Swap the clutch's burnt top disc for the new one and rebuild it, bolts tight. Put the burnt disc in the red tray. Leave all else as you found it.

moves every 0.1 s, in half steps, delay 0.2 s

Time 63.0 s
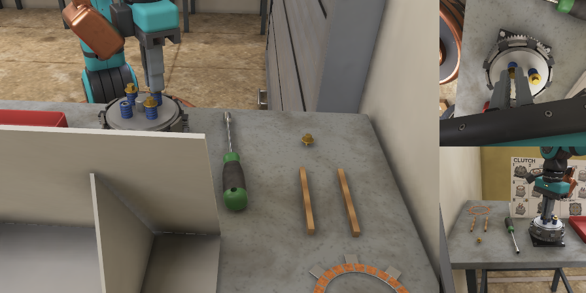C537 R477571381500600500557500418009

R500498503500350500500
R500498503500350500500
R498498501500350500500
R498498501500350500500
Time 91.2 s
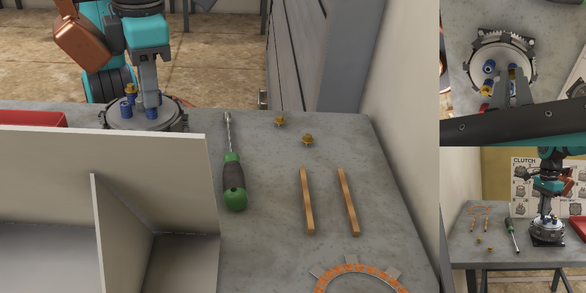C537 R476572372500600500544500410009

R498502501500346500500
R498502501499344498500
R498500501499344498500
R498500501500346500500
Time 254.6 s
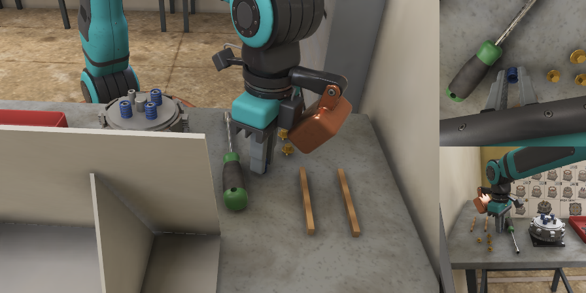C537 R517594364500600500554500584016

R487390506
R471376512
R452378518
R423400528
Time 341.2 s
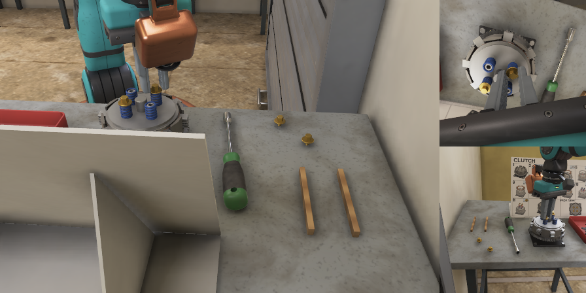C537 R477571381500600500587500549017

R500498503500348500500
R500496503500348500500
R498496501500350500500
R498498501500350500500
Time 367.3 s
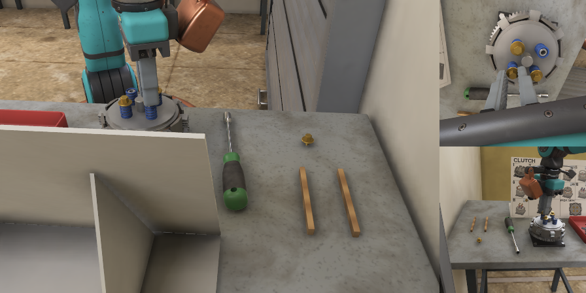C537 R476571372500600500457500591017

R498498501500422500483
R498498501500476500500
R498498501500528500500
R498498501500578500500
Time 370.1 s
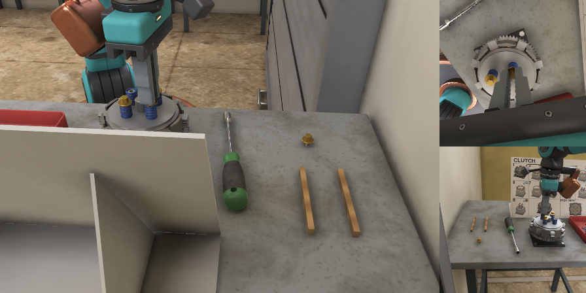C537 R476571372500600500470500405009

R498498501502582499500
R498498501500546500500
R498498501500522500500
hold
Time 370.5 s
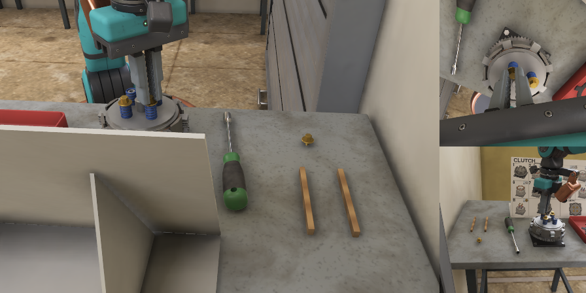C537 R476571372500600500420500439009

hold
hold
hold
R498498501500476500510
R498498501500450500508
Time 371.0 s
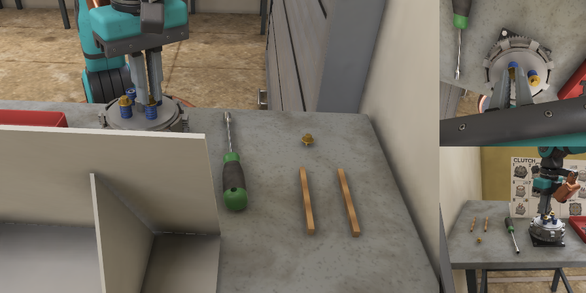C537 R476571372500600500417500445009

R498498501500412500500
R500498503500384500500
R500498503500364500500
R498498501498356501500
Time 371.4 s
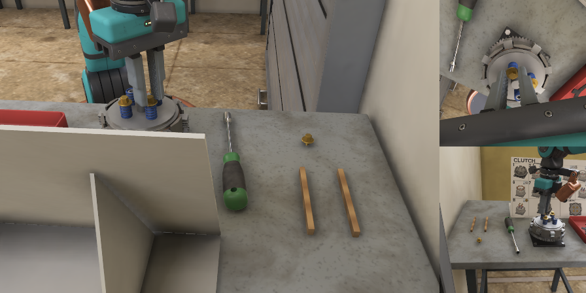C537 R476571372500600500431500428017

R498496501497352500500
R498496501499350498500
R500496503500350500500
R498498501500350500500
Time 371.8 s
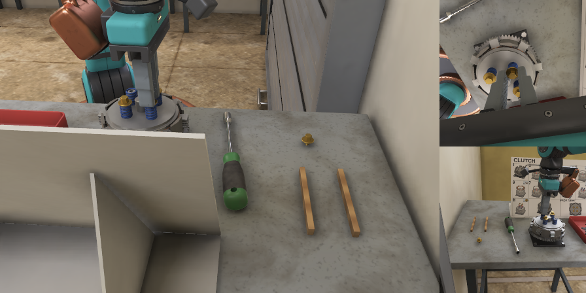C537 R476571372500600500489500401017

R498498501498350501500
R498498501499350498500
R500498503499348498500
R500498503500348500500
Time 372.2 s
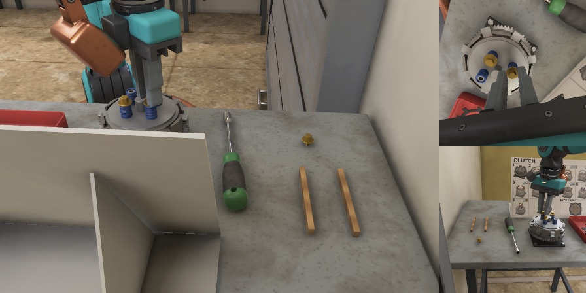C537 R476571372500600500565500424017

R498498501500350500500
R498498501500350500500
R498498501499350498500
R497496503499350498500
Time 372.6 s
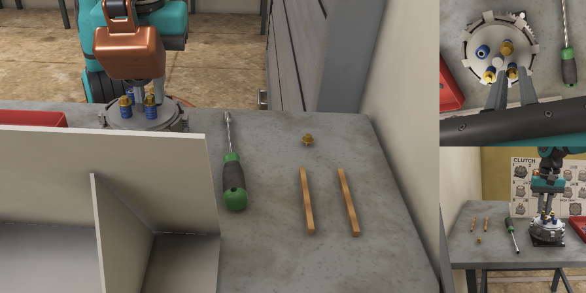C537 R477571372500600500600500496017

R497496503500350500500
R498498501500350500500
R498498501500350500500
R498498501500350500500
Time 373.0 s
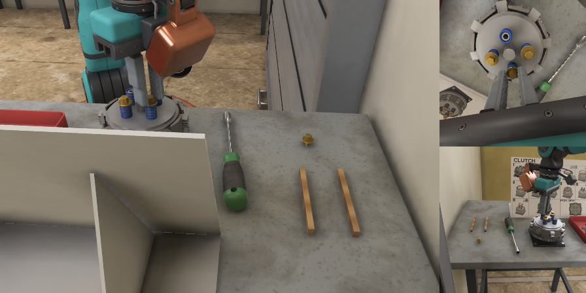C537 R476571372500600500564500577017

R500498503500350500500
R500498503500350500500
R498498501500350500500
R498498501500354500500
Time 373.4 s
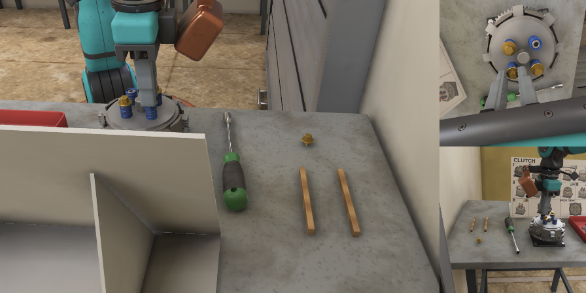C537 R476571372500600500497500600017

R498496501500382500500
R498498501500422500483
R498498501500478500500
R498498501500528500500
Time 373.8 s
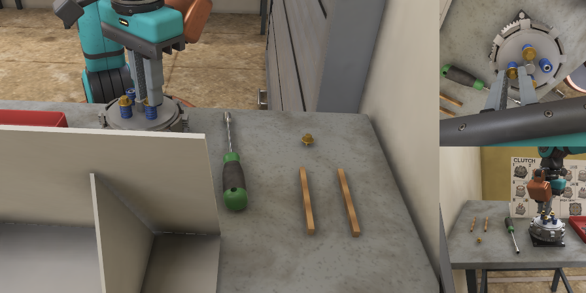C537 R476571372500600500421500561017

R498498501500578500500
R498498501500614500500
R498498501500636500500
R498498501500644500500
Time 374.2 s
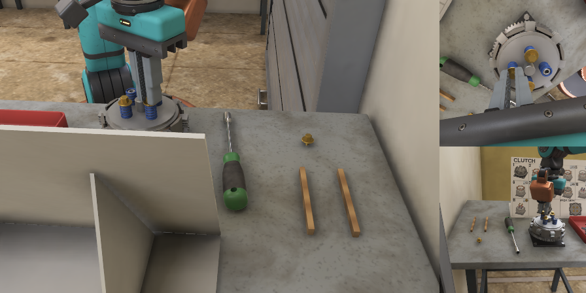C537 R476571372500600500422500563009

R498498501500648500500
R498498501500650500500
R498498501499650498500
R498498501499650498500
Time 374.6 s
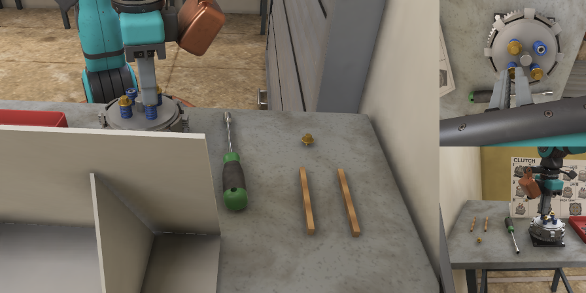C537 R476571372500600500486500599009

R498498501499650498500
R498498501500650500500
R498498501500650500500
R498498501500650500500
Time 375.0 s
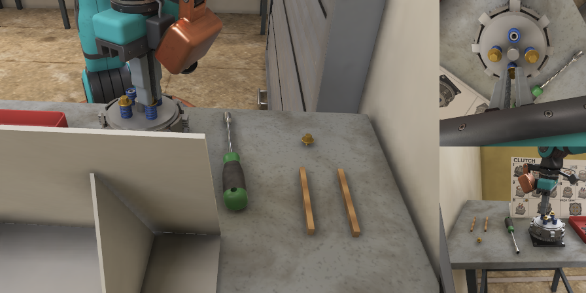C537 R476571372500600500563500578009

R498498501500650500500
R498498501500652500500
R498498501500652500500
R498498501500650500500
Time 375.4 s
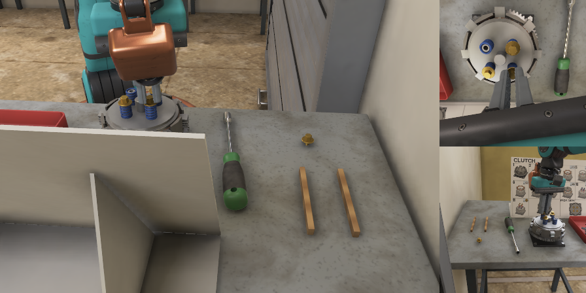C537 R476571372501600500600499507009

R498498501501650502500
R498498501501650502500
R498498501501650502500
R498498501500650500500
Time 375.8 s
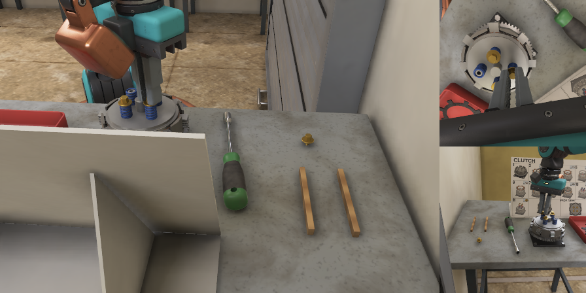C537 R476571372501600500573499432009

R498498501500650500500
R498498501500650500500
R498498501500650500500
R498498501500646500500
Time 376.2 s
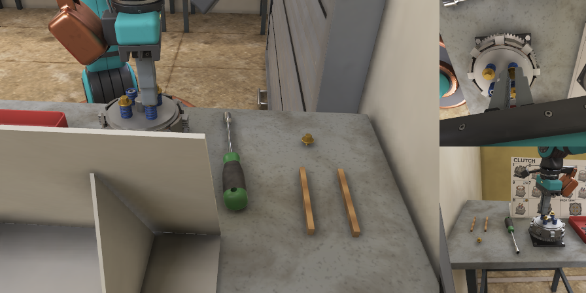C537 R476571372500600500510500401009

R498498501500618500500
R498498501502582499500
R498498501502546499500
hold
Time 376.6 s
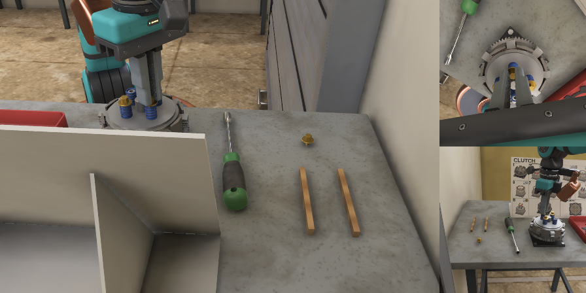C537 R476571372500600500430500429009

hold
hold
hold
hold
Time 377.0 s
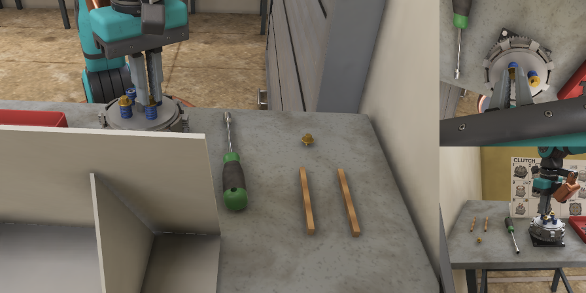C537 R476571372500600500417500444009

R498498501500478500510
R498498501500450500508
R498498501498412501500
R500498503498384501500
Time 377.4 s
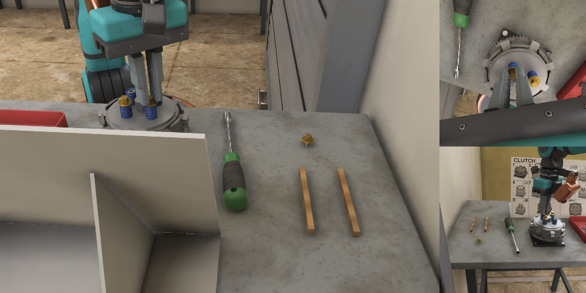C537 R476571372500600500420500440018

R500496503500364500500
R500496503500354500500
R498498501500352500500
R498498501499350498500
